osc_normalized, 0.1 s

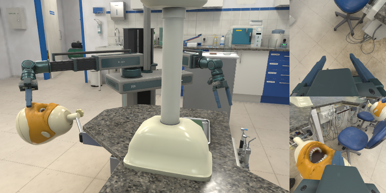R 270 -813 826, 79 -10 -61, -12 -99 0, 0. L 570 170 755, 42 1 -91, 0 -100 -1, 80. Camera 1397 -810 1160, -84 46 -28, 48 88 0

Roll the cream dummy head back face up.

[-0.018, 0.011, 0.004, -0.001, -0.013, 0.010, 1.00, 0.001, 0.004, 0.000, 0.000, 0.000, 0.000, -1.00]
